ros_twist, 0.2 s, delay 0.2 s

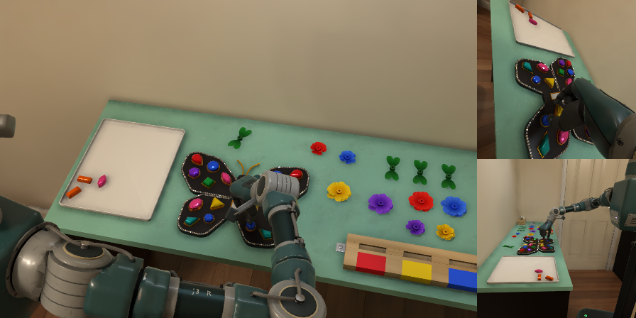R 497 -234 823, 1 1 -100, 49 87 2, 13, tips 15 27 125, 15 66 125, 6 44 74, -10 40 66, -21 39 59. Base. Camera -218 -618 1967, 57 31 -76, 44 -90 -4

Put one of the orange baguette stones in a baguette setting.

twist: {linear: {x: -0.052, y: 0.200, z: 0.014}, angular: {x: -0.02, y: 0.00, z: 0.07}}
gripper: {position: 0.005}
thumb: {thumb_x: -0.003, thumb_y: -0.037, thumb_z: 0.009}
index: {index_x: -0.001, index_y: 0.038, index_z: 0.010}
middle: {middle_x: 0.000, middle_y: 0.000, middle_z: 0.016}
ring: {ring_x: 0.000, ring_y: 0.000, ring_z: 0.014}
little: {little_x: 0.000, little_y: 0.000, little_z: 0.012}
cmd_vel: {linear: {x: 0.000, y: 0.000}, angular: {z: 0.00}}
